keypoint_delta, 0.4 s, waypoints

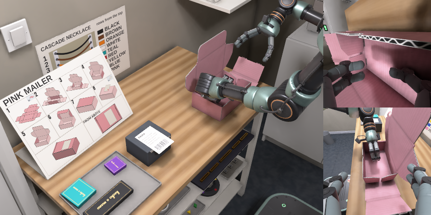R 355 741 1207, -61 62 -49, -67 -7 74, 122, tips 0 -70 146, 12 69 147, -12 69 147. L 243 888 1114, 40 67 62, -52 73 -45, 44, tips 0 30 129, 12 -30 130, -12 -30 131. Base. Camera 927, -1 65 76, 100 1 0

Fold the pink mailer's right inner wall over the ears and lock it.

R507499527498521537517488458t500514500i500480500m500481500 L498508498501504500507491505t500507502i500500500m500499499 B500500500
